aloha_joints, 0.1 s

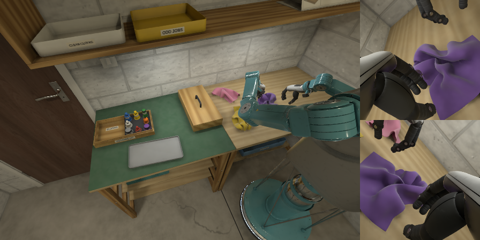R joints 25 29 -42 117 12 -82 41, 450 -141 887, 0 0 -100, 99 14 0, 30, tips 15 23 124, 21 68 125, 4 69 125. L joints 52 9 -47 65 58 -64 -36, 544 13 875, 0 0 -100, -37 93 0, 28, tips 15 -25 124, 21 -69 126, 4 -69 125. Torso joints 361. Base. Camera -122 687 1609, 65 -14 -75, -28 -96 -6
[0.900, 0.155, -0.817, 1.133, 1.011, -1.121, -0.629, 0.29, 0.015, -0.025, 0.124, 0.021, -0.069, 0.126, 0.004, -0.069, 0.125, 0.443, 0.508, -0.732, 2.039, 0.213, -1.424, 0.718, 0.31, 0.015, 0.023, 0.124, 0.021, 0.068, 0.125, 0.004, 0.069, 0.125, 0.361, 0.000, 0.000, 0.000]

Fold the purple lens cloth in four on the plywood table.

[0.906, 0.130, -0.820, 1.064, 1.037, -1.103, -0.705, 0.29, 0.015, -0.026, 0.124, 0.021, -0.068, 0.126, 0.004, -0.069, 0.125, 0.447, 0.473, -0.757, 1.991, 0.186, -1.397, 0.716, 0.27, 0.015, 0.027, 0.124, 0.021, 0.066, 0.125, 0.004, 0.068, 0.125, 0.361, 0.000, 0.000, 0.000]
